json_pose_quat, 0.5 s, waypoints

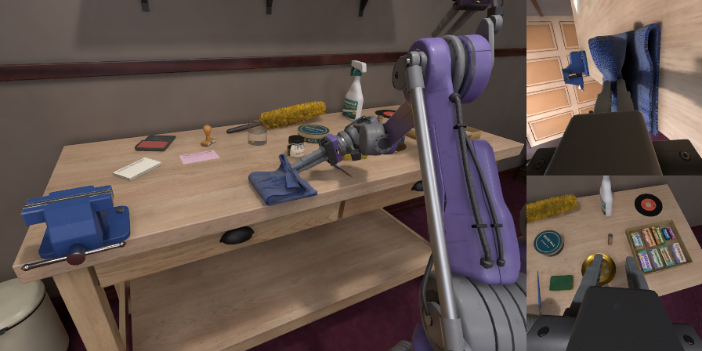R 412 -426 1282, 62 -33 -71, -47 -88 0, 32. L 469 55 932, 28 87 -41, -6 -41 -91, 7. Camera -99 538 1307, 74 -48 -47, -54 -84 1
{"right": {"position": [0.412, -0.426, 1.282], "rotation": [0.091, 0.897, -0.223, 0.371], "gripper": 0.032}, "left": {"position": [0.469, 0.055, 0.932], "rotation": [0.535, -0.832, 0.103, -0.100], "gripper": 0.007}}

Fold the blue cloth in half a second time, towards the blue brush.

{"left": {"position": [0.469, 0.050, 0.932], "rotation": [0.535, -0.833, 0.104, -0.098], "gripper": 0.035}}
